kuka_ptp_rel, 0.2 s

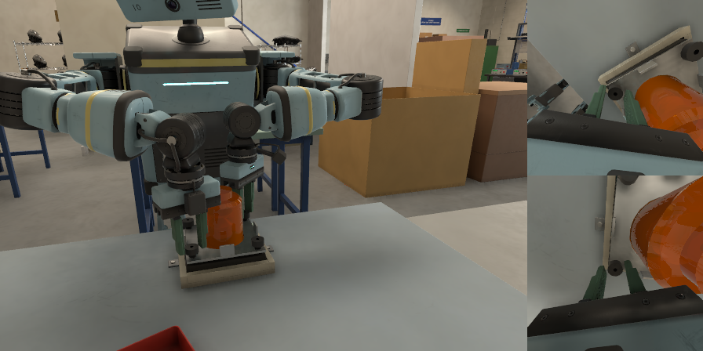R joints 111 19 -100 85 92 -80 -133, 519 -66 76, 0 0 -100, -33 94 0, 33. L joints 106 26 -96 114 -96 85 134, 393 65 75, 0 0 -100, 71 -70 0, 33. Torso joints 460. Base. Camera 1122 -93 404, -91 26 -31, 27 96 -1

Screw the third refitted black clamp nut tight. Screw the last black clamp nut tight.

R: PTP_REL {A1 0.20, A2 0.01, A3 -0.38, A4 0.16, A5 0.21, A6 0.26, A7 -17.09}
R: GRIP(0.2)
L: PTP_REL {A1 -0.70, A2 0.21, A3 0.78, A4 0.18, A5 -0.37, A6 0.49, A7 17.17}
L: GRIP(0.0)
